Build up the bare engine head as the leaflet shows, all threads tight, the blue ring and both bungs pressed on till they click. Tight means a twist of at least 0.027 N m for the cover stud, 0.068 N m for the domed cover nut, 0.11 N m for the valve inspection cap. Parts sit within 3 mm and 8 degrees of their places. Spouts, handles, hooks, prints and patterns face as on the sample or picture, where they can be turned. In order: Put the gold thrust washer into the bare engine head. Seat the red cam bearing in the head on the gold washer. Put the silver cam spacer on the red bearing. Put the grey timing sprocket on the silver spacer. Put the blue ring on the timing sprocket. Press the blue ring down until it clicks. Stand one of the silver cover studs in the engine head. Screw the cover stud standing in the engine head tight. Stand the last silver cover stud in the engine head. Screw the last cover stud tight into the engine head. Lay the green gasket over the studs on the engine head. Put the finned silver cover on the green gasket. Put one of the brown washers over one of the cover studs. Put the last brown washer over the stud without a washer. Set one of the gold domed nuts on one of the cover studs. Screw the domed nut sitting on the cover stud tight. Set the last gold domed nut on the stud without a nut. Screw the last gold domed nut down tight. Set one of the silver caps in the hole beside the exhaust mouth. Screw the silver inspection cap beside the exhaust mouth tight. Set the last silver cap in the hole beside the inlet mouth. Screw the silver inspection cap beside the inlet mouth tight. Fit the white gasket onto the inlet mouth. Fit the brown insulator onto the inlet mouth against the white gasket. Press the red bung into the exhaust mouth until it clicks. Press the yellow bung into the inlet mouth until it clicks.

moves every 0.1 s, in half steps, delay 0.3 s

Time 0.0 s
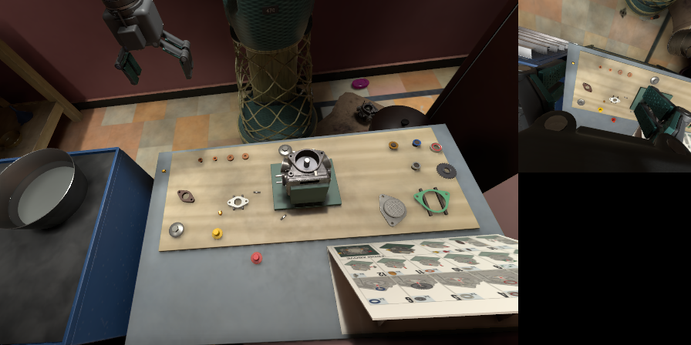C561 R438588367500600500600500503112e369507463

hold
B500500503
B500500511
B500500523
R504500499 B500500534
B500500544
R504500499 B500500553
B500500562
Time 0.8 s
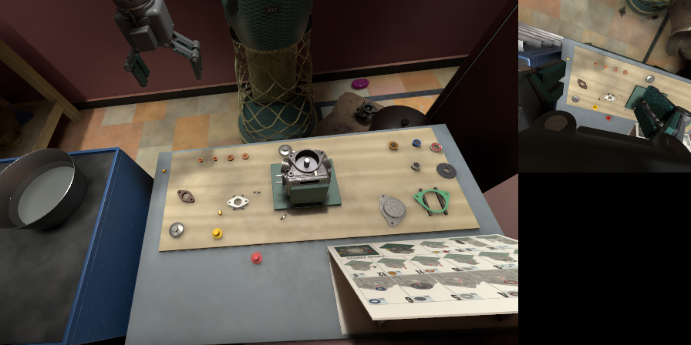C561 R446588364500600500600500508112e372507458

R504500499 B500500568
B500500573
R504498501 B500500577
B500500579
B500500579
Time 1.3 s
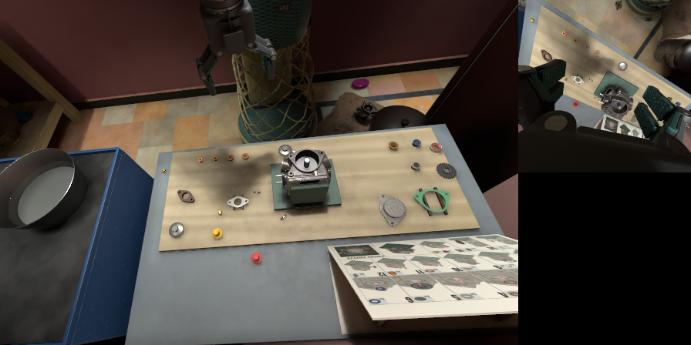C561 R487589357500600500596500530112e392507434

B500500577
B500500574
B500500568
B500500561
R498500501 B500500554
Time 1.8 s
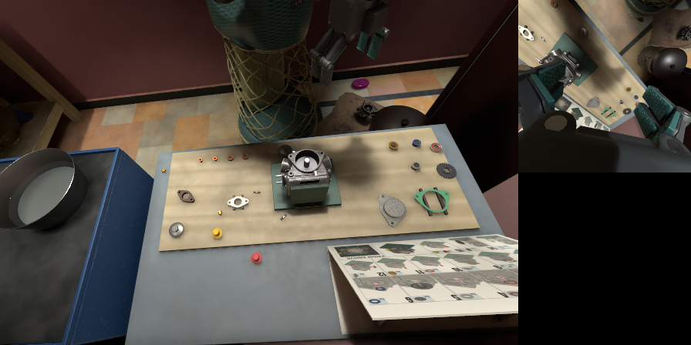C561 R541589362500600500583500556112e428506408

B500500545
R498498499 B500500534
B500500523
R496498501 B500500512
R496500501
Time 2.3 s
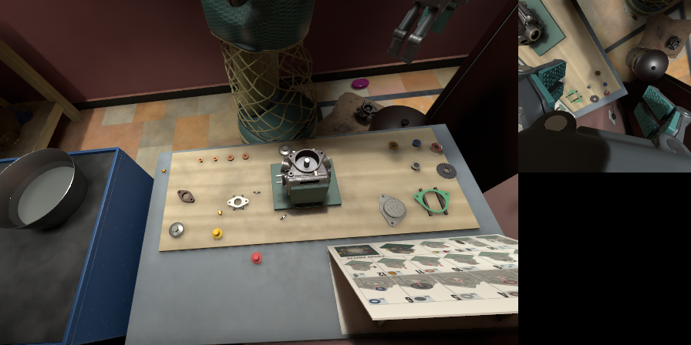C561 R577589375500600500569500572112e459506396

hold
R500500500
hold
hold
R500500500500498500460
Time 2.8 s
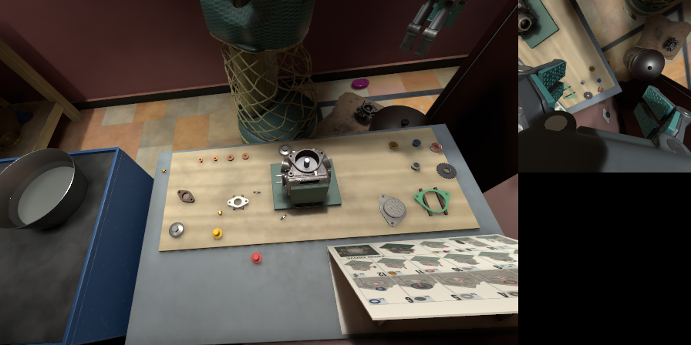C561 R582589377500600500567500574112e465506394

R501510496497492503460
R501524490495484509460
R503546482493470517460
R505564476491458524473e558514486
R504576472489452530500e572518484
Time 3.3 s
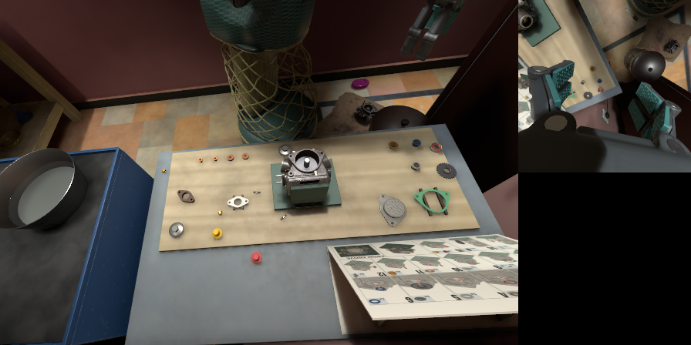C561 R581590376498600499564502577083e465507394

R506582473490450533500
R506584475494448534500
R507584477496448534500e584528490
R507582475497452537500e587534488
R507582475501452538500
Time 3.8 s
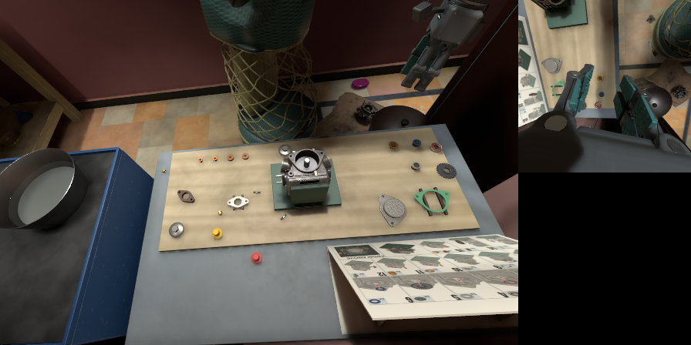C561 R582609369476596486525520595045e482510391

R509582476504454541500
R509582476504454541500e595546497
R509578476507458540500e587552495
R504572478508464538500e578550498
R503554484506472529500e560540501
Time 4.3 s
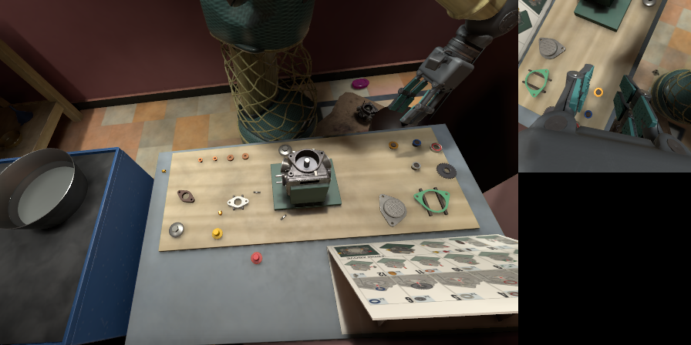C561 R584632362453583471473517595045e507520388

R503534490505482518500
R499514496502492509500
hold
hold
hold
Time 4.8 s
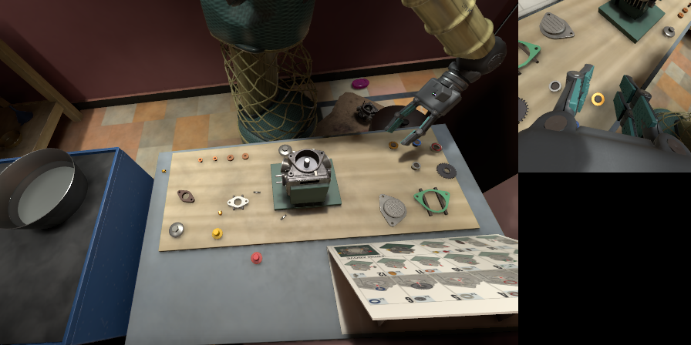C561 R586647358441571462446500584045e525531388

hold
hold
R501498502
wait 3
R500508500
R500518500
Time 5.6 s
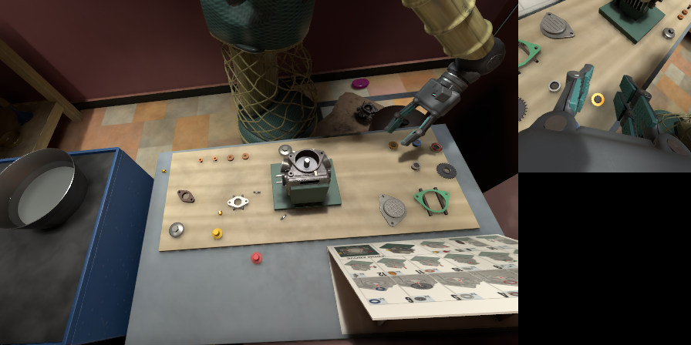C561 R586647358441571462446500584045e526531388

R500530500
R502534501
R500532500e507522490
R500522500
R500510500
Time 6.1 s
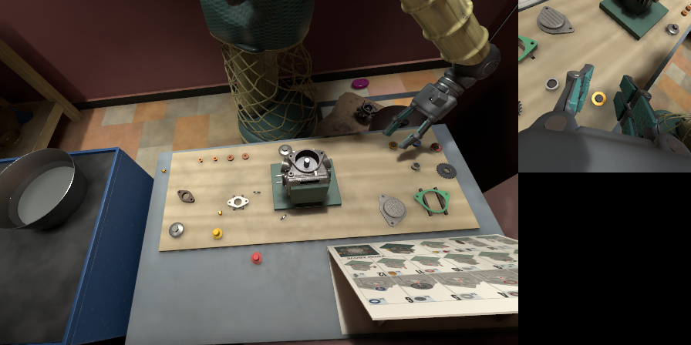C561 R586652358440571462446500584045e527533388

hold
hold
R500500500
hold
hold
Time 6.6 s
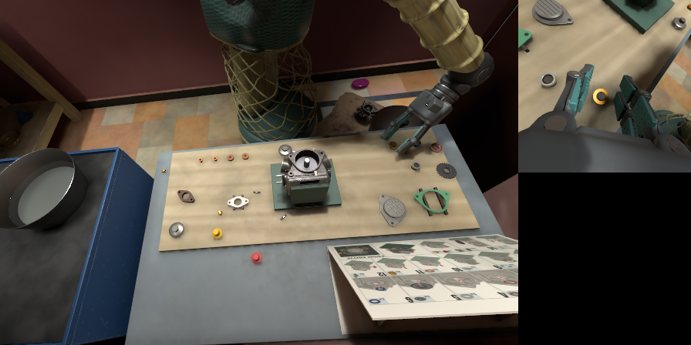C561 R586656358440571462446500584045e529537386

R499500502500500500477
hold
hold
hold
R500498500
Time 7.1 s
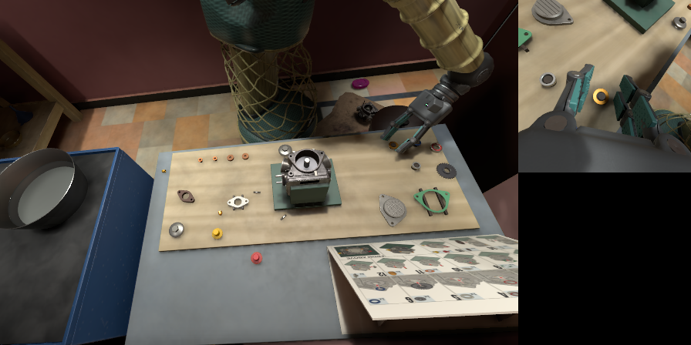C561 R586656358441571462446500584039e529537386

hold
R500500500500500500495
hold
hold
hold
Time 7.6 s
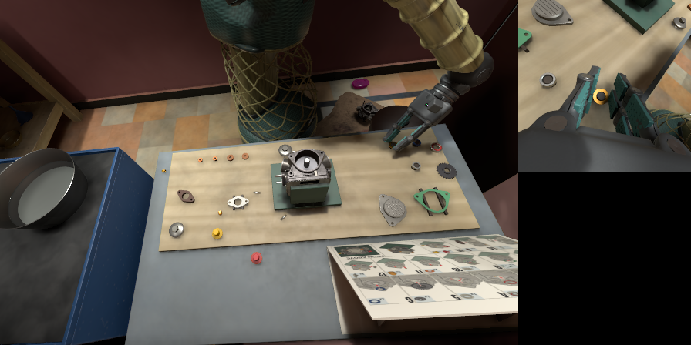C561 R586656358441571462446500584026e529536386

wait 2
R500496500
R500488500e498488499
R500476500e500478500
R499466502e500466500
R499458502e500458500
R500448500e498452501
R500450500e498454501
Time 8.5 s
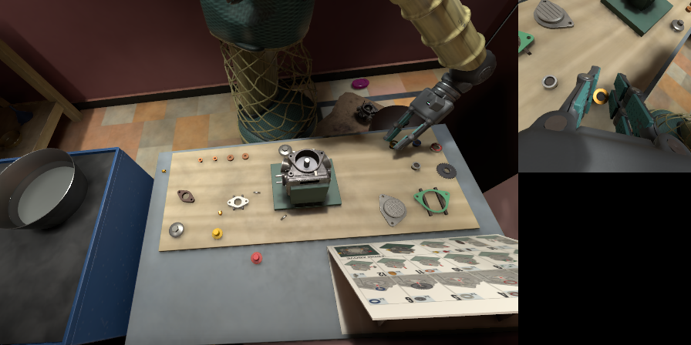C561 R586653357441571462446500584026e528534386

R499454502e499456502
R502456501e499456502
R502460501e500460500
R500460500e500460500
R500462500e500460500
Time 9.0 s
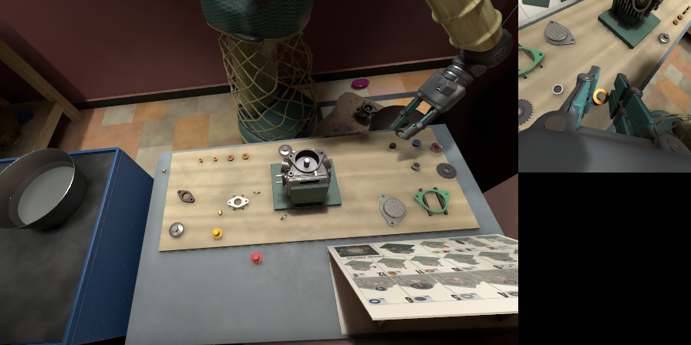C561 R585640358441571462446500584026e528522387

R499460502e500460500
R499458502e500458500
R500456500e500458500
R500458500e500460500
R500460500e500462500
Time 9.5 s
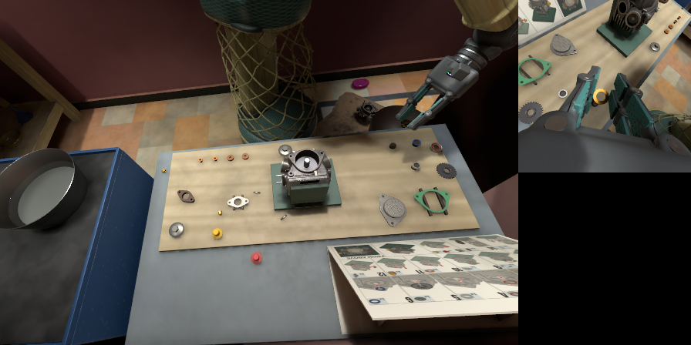C561 R585630358441571462446500584026e528511387

R502462501e500462500
R501462502e500462500
R499462502e500462500
R500462500e500462500
R500466500e501464498
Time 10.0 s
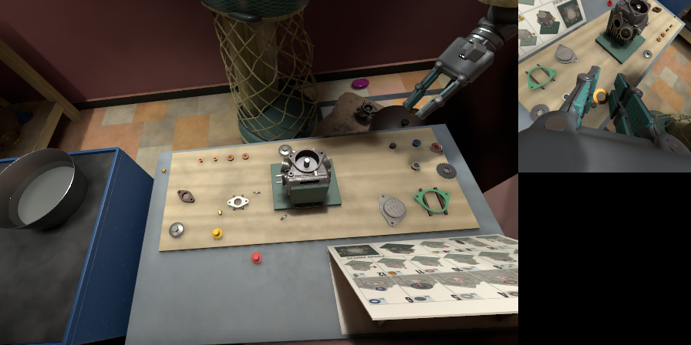C561 R586618357441571462446500584026e528500387

R500472500e503468497
R499482502e503478497
hold
hold
hold
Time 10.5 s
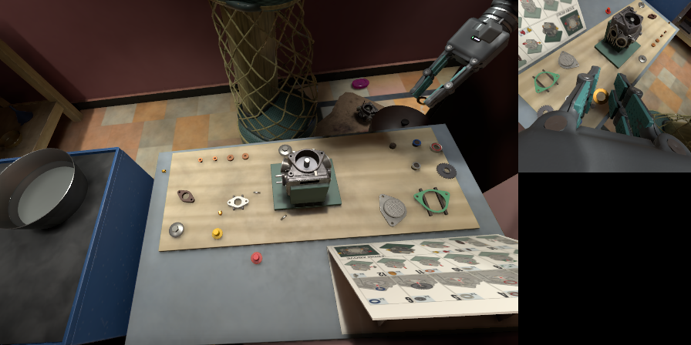C561 R586609357441571462446500584026e528490386

hold
R482498497
R461498490
R429502481e443486481
R402506471e422486475
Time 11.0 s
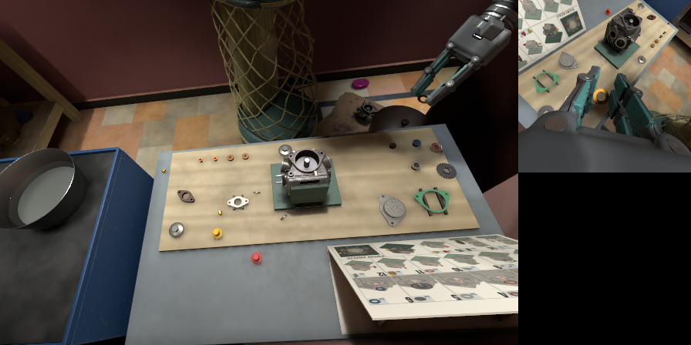C561 R585608358441571462446500584026e528489386

R386512462e410488471
R385514457e412490474
R388516456e411494476
R387516452e411498478
R386516447e410502479
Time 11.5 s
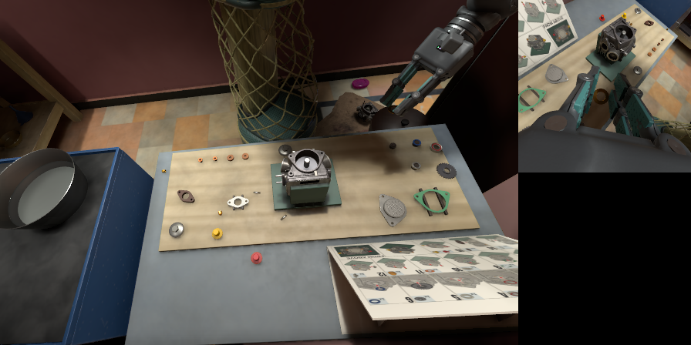C561 R565610351441571462446501584026e512486381

R389516446e411504482
R395518446500498500500e417508486
R404518451e424510490
R427514464e443510494
R453506476e466506496
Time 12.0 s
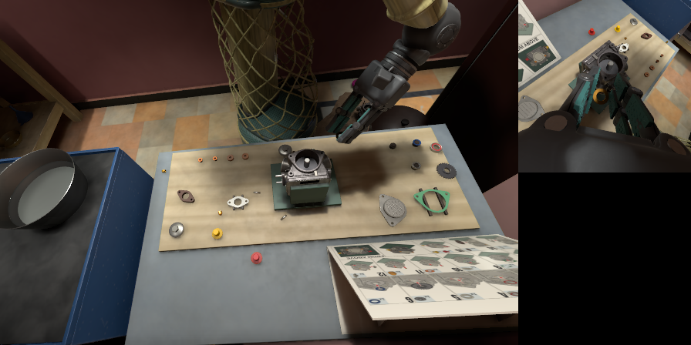C561 R534615338441571462446500584026e487486375

R481502488499500502500e486502498
R497498497
hold
R501498502
hold
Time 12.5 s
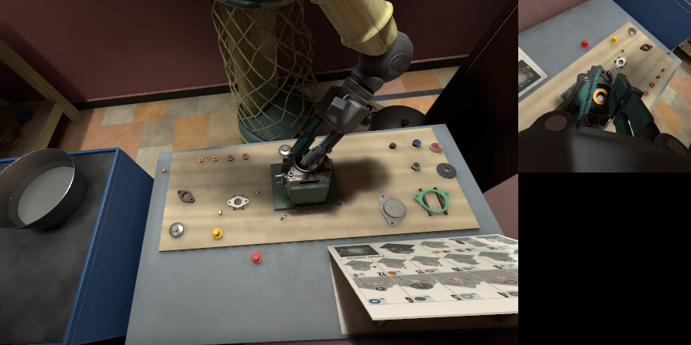C561 R516619329441571462445500584026e473487373

hold
R501504502
R501510502
R499518502
R499522502
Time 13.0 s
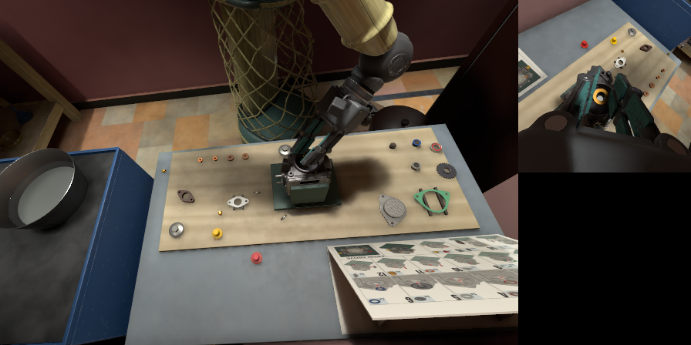C561 R516618329441571462446500584026e474487373

R499520502
R501514502
R501508502e497510495
hold
hold
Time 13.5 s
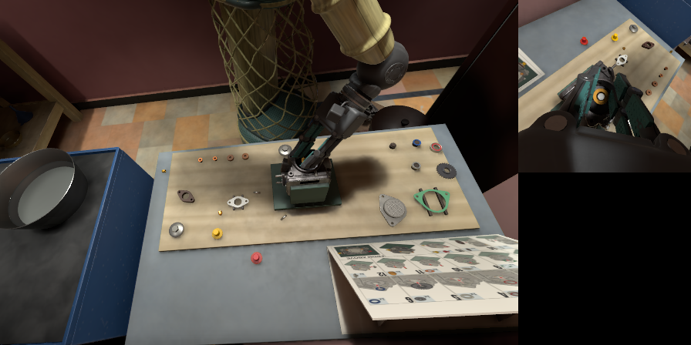C561 R516623329441571462446500584026e476490372

hold
R500498500500500500510
R500498500500500500504
hold
hold
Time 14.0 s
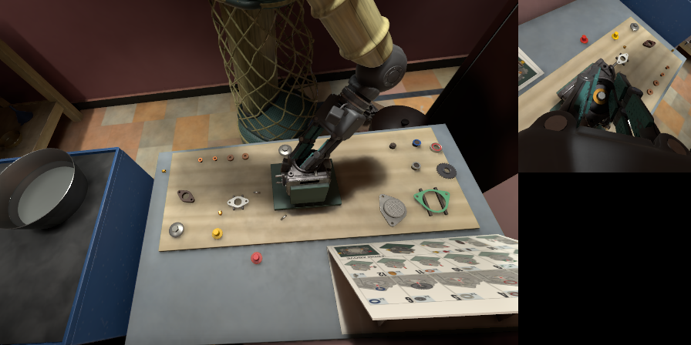C561 R516624329441571462446500584026e476491371

R502494501
R502486501
R502478501
R501474502
R499482502
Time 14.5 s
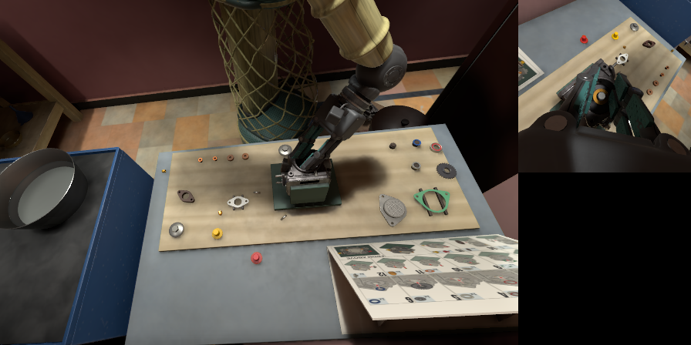C561 R516624329441571462445500584028e476491371

R499492502
hold
hold
hold
R517494507500498500519
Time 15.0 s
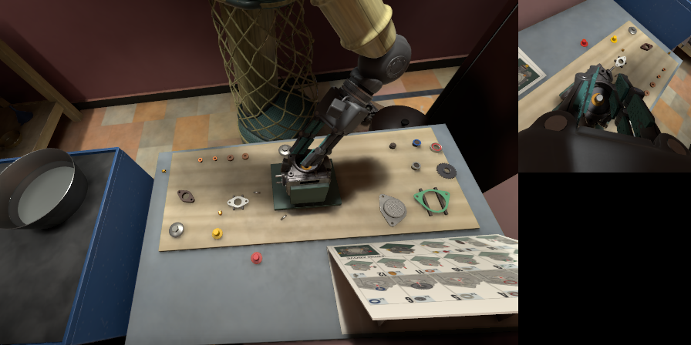C561 R516620329441571462445500584030e474488373

R536490513500496500500e520496502
R566488524500490500500e539496503
R591488531501486498500e560494508
R609492534501484498500e579496509
R613500536501484498500e587504509
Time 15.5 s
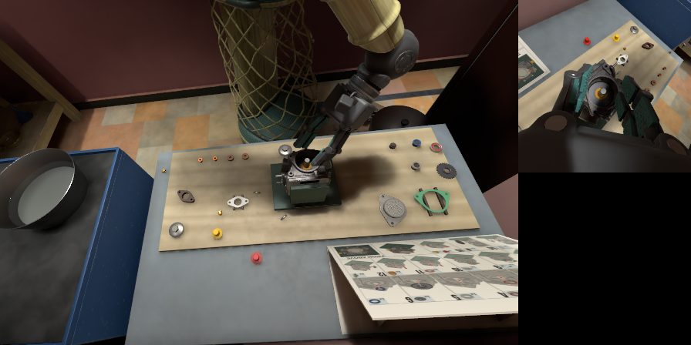C561 R521619331442571460444500583049e477487373

R613510534501484498500e589512510
R614518532501484498500e593520511
R614526530500484500500e594524513
R612532529500482500500e592530513
R610538529501482498500e592536515
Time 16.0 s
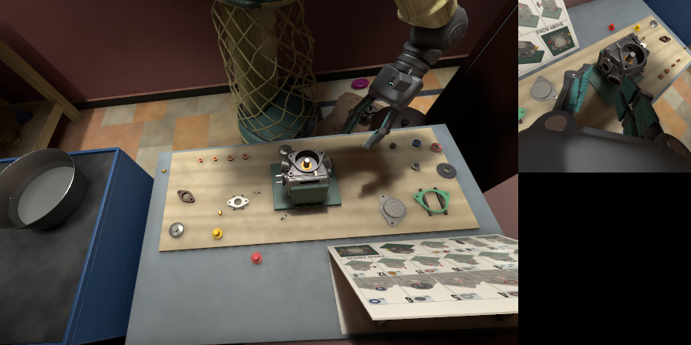C561 R551619340449572453432500573049e498488376

R609542526501484498500e589538518
R607546526500484500500e588546520
R606552523498482499500e585550521
R604556523498482499500e583556523
R600558521498482499500e580558526
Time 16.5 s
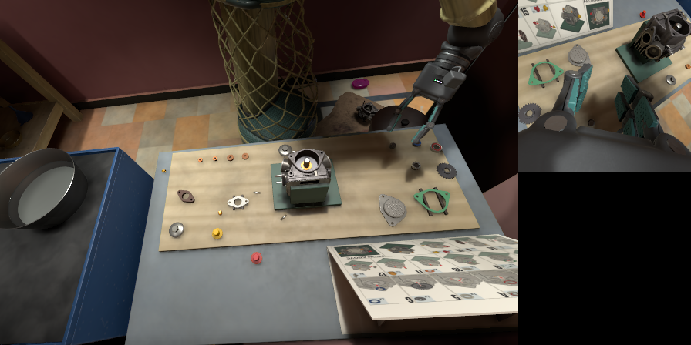C561 R581629347456572446422499562049e524497380

R595560518498484499500e574562526
R586558513498484499500
R565544507499488498500
R539528501499492498500
R515512498
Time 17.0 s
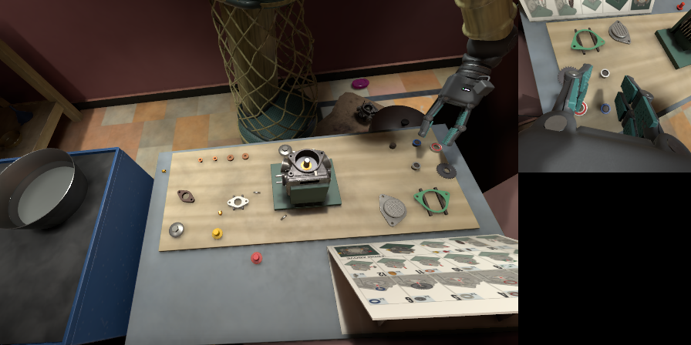C561 R608645353464571439413499550049e547513387

hold
R500498500
hold
R500500500
R498506499
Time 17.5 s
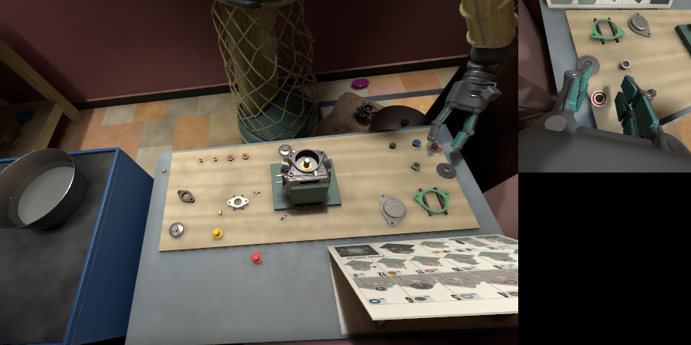C561 R616650354468571437411500546049e554520390

R498512499
R500520500
R502526501e505524497
R499522502
R499514502
R499508502
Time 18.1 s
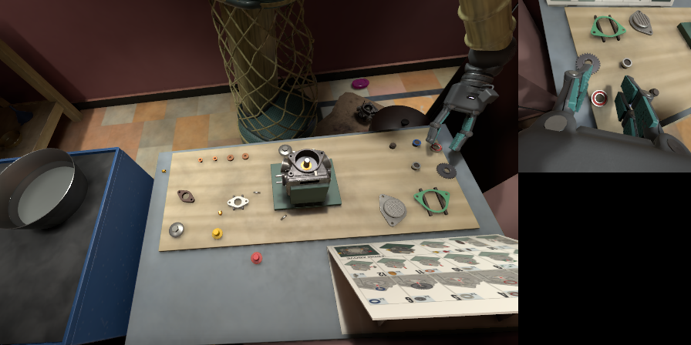C561 R616653354468571437411500545049e555521390

hold
hold
hold
R500498500500500500477
hold
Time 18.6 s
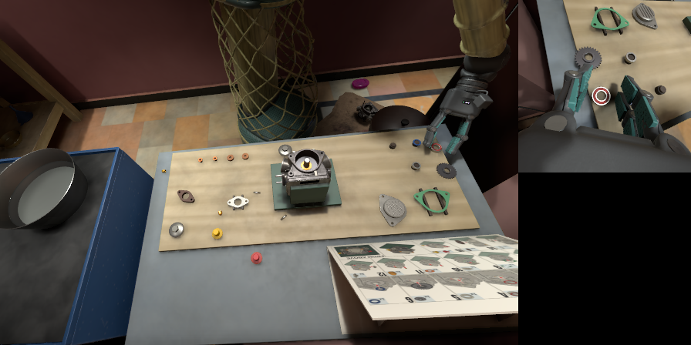C561 R616657354468571437411500545049e556525390

hold
hold
R498498499
R498492501500500500495
R487478502
R465464504
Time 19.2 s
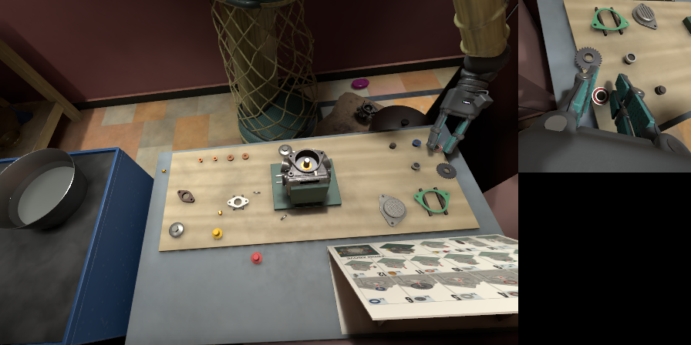C561 R616657354468571437411500545030e556524390

R441452501e454446480
R416446500e435436472
R399446495e424428473
R394446491e420430476
R392448491e417436477
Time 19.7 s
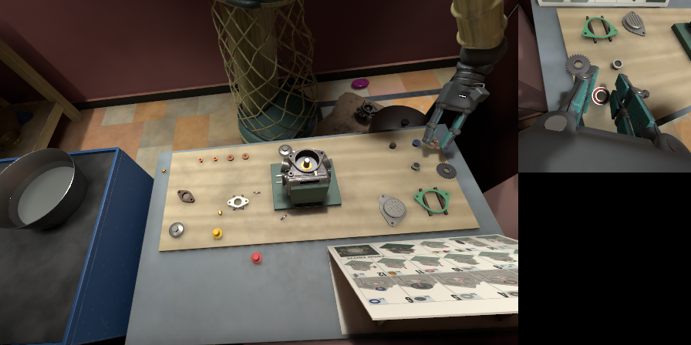C561 R609650354469571436411501545030e550516388

R391450486e413440478
R393452483e410444481
R392454478e406448485
R392454476e402450487
R393454474e398454491
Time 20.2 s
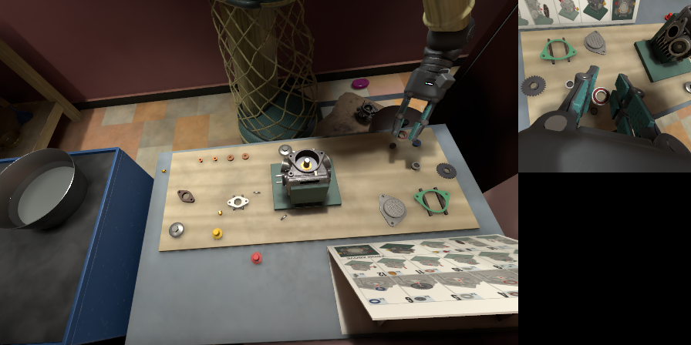C561 R581635352469571437411501545030e527497381

R395456469e395460494
R394458462e392464497
R396462458e391468501
R396466457e393474503
R401476454e401484504
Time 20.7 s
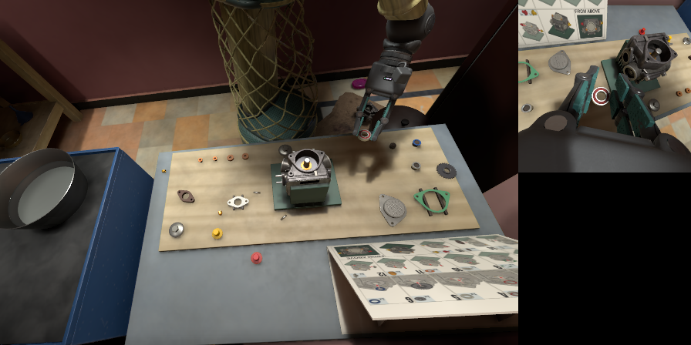C561 R551623345469571437411501545030e499484378

R408490452e412496501
R427504459e434506497
R450512473e461510497
R475510486e484508497
R493504496
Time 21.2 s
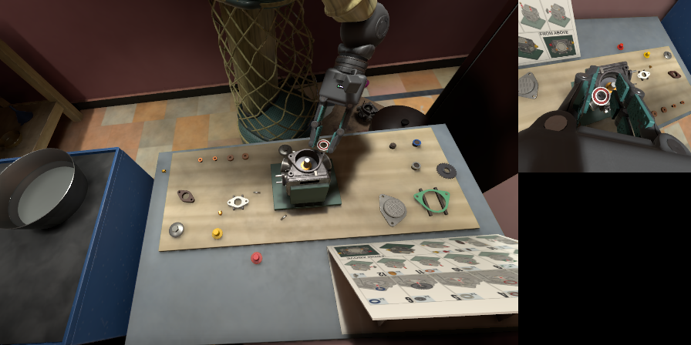C561 R524616333468571437411500545030e470479378

hold
hold
R500504500
R500510500
R502516501
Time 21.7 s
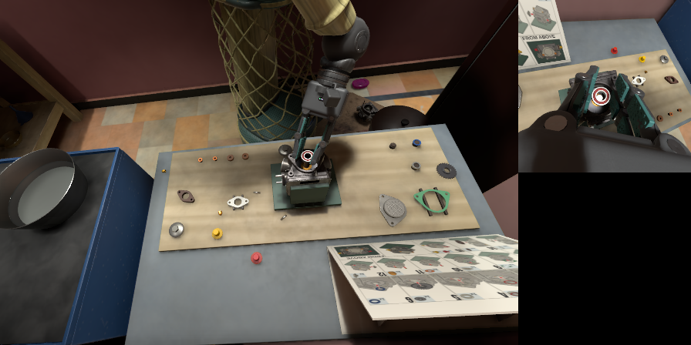C561 R517618329468571437411500545030e465480378

R501518502
R499516502
R500510500
hold
hold
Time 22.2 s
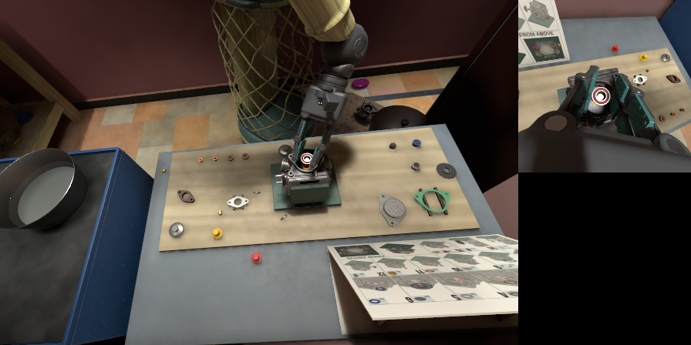C561 R517622329468571437411500546030e467482376

hold
R499500502500500500510
R499500502500500500504
hold
hold
R502498501
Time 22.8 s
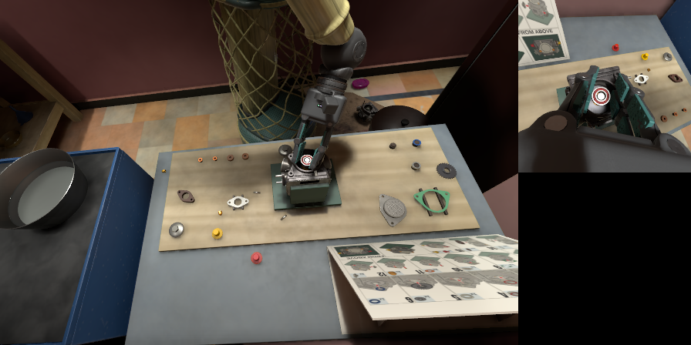C561 R517623329468571437411500545031e467483376

R502492501
R500484500e491494503
R500478500e488488507
R501484502e493492504
R501494502e498498501
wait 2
